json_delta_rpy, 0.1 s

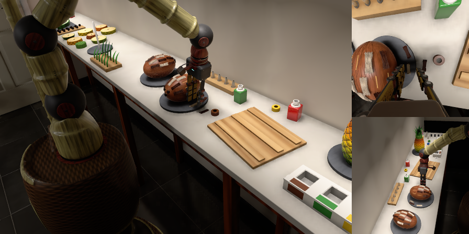R 509 0 903, -3 21 -98, 17 -96 -22, 36. Base. Camera 40 -921 1510, 31 77 -55, 89 -44 -11

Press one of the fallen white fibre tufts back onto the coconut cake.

{"arm": {"position": {"x": -0.4, "y": -0.1, "z": -6.5}, "rotation": {"roll": 0.4, "pitch": -0.1, "yaw": 0.0}}}
